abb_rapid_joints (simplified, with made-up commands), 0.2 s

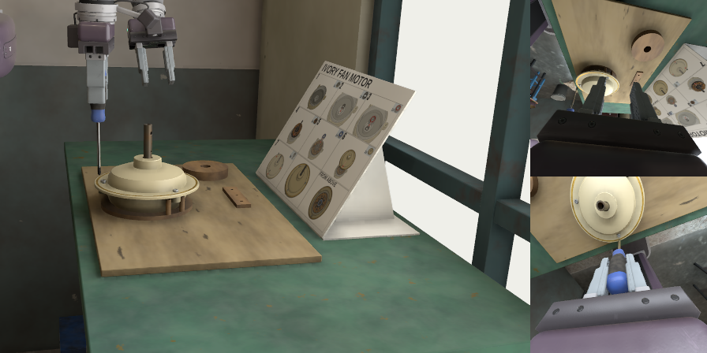R joints -41 10 38 113 1 20 -129, 281 6 1033, 0 1 -100, -18 -98 -1, 27. L joints 23 4 73 65 35 50 -139, 418 233 1029, 8 -44 -89, 100 0 9, 42. Torso joints 837. Base. Camera 199 -1208 1238, 29 92 -27, 96 -29 6
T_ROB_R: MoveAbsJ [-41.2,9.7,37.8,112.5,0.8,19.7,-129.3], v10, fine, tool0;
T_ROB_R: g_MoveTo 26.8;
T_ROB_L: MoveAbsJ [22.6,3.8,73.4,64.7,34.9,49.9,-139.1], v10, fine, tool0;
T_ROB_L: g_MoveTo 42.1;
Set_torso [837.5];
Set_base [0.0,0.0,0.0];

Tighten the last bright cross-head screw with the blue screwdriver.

T_ROB_R: MoveAbsJ [-40.3,11.2,38.0,111.3,0.9,19.3,-128.9], v50, fine, tool0;
T_ROB_R: g_MoveTo 0.0;
